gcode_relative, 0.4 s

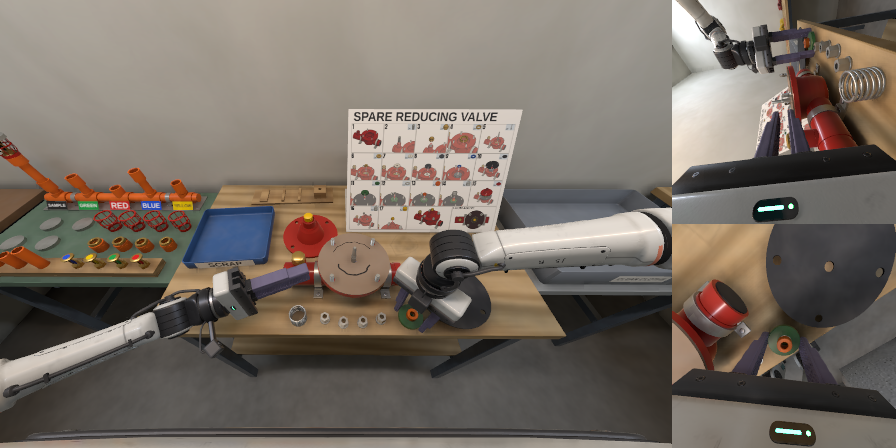R 345 -180 20, 0 0 -100, -71 -71 0, 57. L 403 74 120, 38 -93 -1, 0 1 -100, 15. Base. Head 0 48. Camera 149 0 565, 67 0 -74, 0 -100 0

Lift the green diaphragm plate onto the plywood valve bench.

T1 G91 G1 X-0.2 Y-0.3 Z-6.9 A0.0 B0.0 C0.0 S67.4
